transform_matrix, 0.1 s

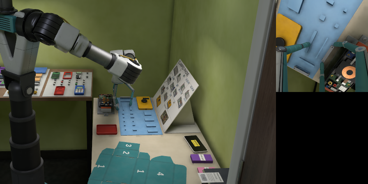R 546 -194 818, 8 -10 -99, -62 77 -13, 86, tips 0 -49 199, 43 25 199, -42 25 200. Base. Camera -913 -1261 1677, 77 50 -39, 56 -82 4
matrix: -0.778 -0.623 0.082 0.546 -0.628 0.772 -0.096 -0.194 -0.004 -0.126 -0.992 0.818; gripper: 0.086; thumb: 0.000 -0.049 0.199; index: 0.043 0.025 0.199; middle: -0.042 0.025 0.200
base: 0.000 0.000 0.000

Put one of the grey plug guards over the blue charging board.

matrix: -0.778 -0.623 0.081 0.546 -0.628 0.772 -0.098 -0.194 -0.002 -0.127 -0.992 0.817; gripper: 0.085; thumb: 0.000 -0.047 0.199; index: 0.041 0.024 0.199; middle: -0.041 0.023 0.199
